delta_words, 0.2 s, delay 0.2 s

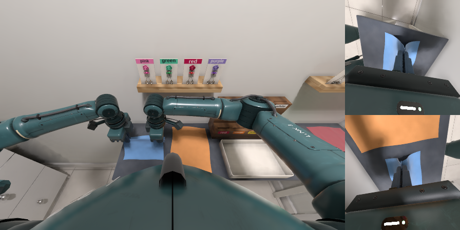R -58 463 270, 0 100 0, -1 0 -100, 3. L -204 461 270, 1 100 1, 0 -1 100, 3. Base. Head 0 48. Camera 544, 0 74 67, 100 0 0

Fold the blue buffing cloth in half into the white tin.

R up 37 near 3 tipaway 0 close 3 L left 1 up 38 near 4 tipaway 0 close 3 E500499
